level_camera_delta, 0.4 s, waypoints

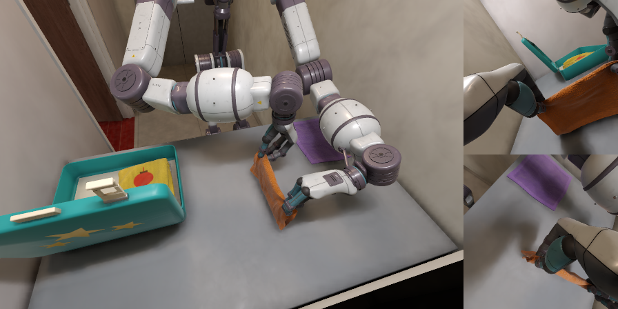R 126 554 475, -48 86 -15, 84 50 21, 0, tips 20 43 153, 27 64 155, 6 63 153. L 175 555 280, -48 87 -14, 82 50 29, 0, tips 19 -44 154, 25 -65 155, 6 -65 154. Base. Camera 690, 1 76 65, 100 -2 0

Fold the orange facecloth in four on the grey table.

R521519507499500504500t504527490i502482492m500495498 L522518507499500504499t505471489i504521492m501508496 B500500500
